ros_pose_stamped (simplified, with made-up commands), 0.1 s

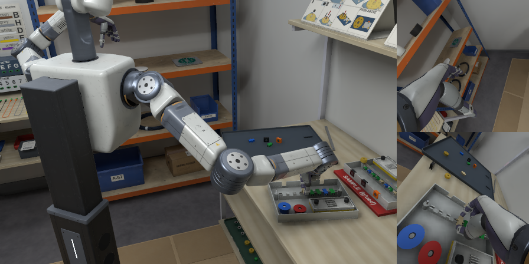R 298 -651 42, 1 1 -100, 93 37 1, 12, tips 14 28 124, 17 65 125, 7 45 63, -10 43 56, -22 41 51. L 552 298 464, 0 0 -100, -100 0 0, 96, tips 15 12 123, 21 -106 124, 4 -106 125, -13 -107 122, -28 -104 102. Base. Camera -817 -796 814, 81 40 -44, 41 -91 -6
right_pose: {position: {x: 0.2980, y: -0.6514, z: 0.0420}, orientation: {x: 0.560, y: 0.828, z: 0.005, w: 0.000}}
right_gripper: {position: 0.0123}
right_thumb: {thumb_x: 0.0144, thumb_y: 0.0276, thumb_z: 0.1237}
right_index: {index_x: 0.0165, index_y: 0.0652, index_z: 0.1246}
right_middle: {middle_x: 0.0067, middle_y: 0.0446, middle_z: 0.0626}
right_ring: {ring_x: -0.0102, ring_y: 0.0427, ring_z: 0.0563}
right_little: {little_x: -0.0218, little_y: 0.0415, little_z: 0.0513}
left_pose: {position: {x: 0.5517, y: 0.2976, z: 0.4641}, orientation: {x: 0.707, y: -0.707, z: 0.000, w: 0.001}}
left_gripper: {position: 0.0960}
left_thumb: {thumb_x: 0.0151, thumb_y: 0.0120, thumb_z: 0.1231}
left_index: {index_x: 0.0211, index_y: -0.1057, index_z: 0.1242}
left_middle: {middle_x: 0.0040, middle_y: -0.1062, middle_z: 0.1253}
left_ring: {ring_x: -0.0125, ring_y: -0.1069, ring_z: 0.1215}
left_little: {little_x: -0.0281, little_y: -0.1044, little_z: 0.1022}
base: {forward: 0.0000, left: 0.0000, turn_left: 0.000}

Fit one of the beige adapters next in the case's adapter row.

right_pose: {position: {x: 0.2970, y: -0.6515, z: 0.0400}, orientation: {x: 0.560, y: 0.828, z: 0.001, w: 0.003}}
right_gripper: {position: 0.0000}
right_thumb: {thumb_x: 0.0165, thumb_y: 0.0419, thumb_z: 0.1198}
right_index: {index_x: 0.0179, index_y: 0.0509, index_z: 0.1198}
right_middle: {middle_x: 0.0067, middle_y: 0.0447, middle_z: 0.0627}
right_ring: {ring_x: -0.0106, ring_y: 0.0422, ring_z: 0.0557}
right_little: {little_x: -0.0211, little_y: 0.0406, little_z: 0.0520}
left_pose: {position: {x: 0.5519, y: 0.2974, z: 0.4642}, orientation: {x: 0.707, y: -0.707, z: 0.000, w: 0.001}}
base: {forward: 0.0000, left: -0.0001, turn_left: 0.000}
